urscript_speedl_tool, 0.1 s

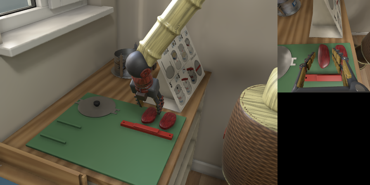R 59 554 841, 18 85 49, 93 1 -37, 65. Base. Camera 626, 1 51 86, 100 -2 0

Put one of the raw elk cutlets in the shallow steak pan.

speedl(in_tool([0.000, 0.000, 0.000, 0.00, 0.00, 0.00]), a=5)
rq_move(129)
set_base([0.000, 0.000, 0.00])
